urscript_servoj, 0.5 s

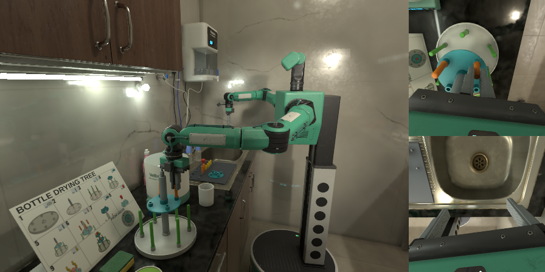R joints 125 79 -122 114 -83 89 -146, 477 -449 289, 0 0 -100, -1 -100 0, 110. L joints 75 64 -71 64 82 -92 -111, 628 632 214, 0 0 -100, -94 34 0, 11. Torso joints 755. Base. Camera 381 1402 609, 16 -96 -23, -99 -16 -2
servoj([2.1764, 1.3770, -2.1285, 1.9966, -1.4529, 1.5553, -2.5425]) # right
rq_move(0) # right
servoj([1.3144, 1.1244, -1.2436, 1.1193, 1.4330, -1.6081, -1.9444]) # left
rq_move(231) # left
set_torso([0.755])
set_base([0.000, 0.000, 0.0000])

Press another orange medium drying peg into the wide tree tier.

servoj([2.1756, 1.3768, -2.1291, 1.9966, -1.4535, 1.5542, -2.5424]) # right
servoj([1.3135, 1.1283, -1.2401, 1.1233, 1.4365, -1.6041, -1.9444]) # left
rq_move(200) # left
set_base([0.000, 0.000, 0.0004])
